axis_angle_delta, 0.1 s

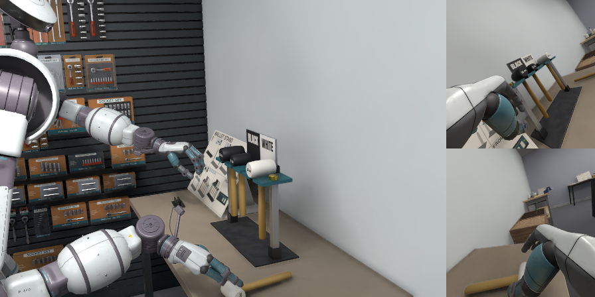R 545 -349 72, 79 -10 -61, -4 -99 12, 55, tips 22 7 153, 21 109 155, 9 54 92. L 646 258 203, 43 -37 -82, -63 53 -57, 20, tips 22 -38 153, 30 -78 155, 6 -78 155. Base. Camera 114 -1455 693, 35 91 -22, 93 -37 -4

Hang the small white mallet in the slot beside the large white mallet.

right position: 0.0 0.0 -0.4; gripper: 5.5; thumb: -0.1 -0.1 0.0; index: 0.0 0.0 0.0; middle: 0.0 0.0 0.0
left position: 0.0 0.0 0.0; gripper: 1.9; thumb: 0.0 0.0 0.0; index: 0.0 -0.1 0.0
base: 0.0 0.0 0.0
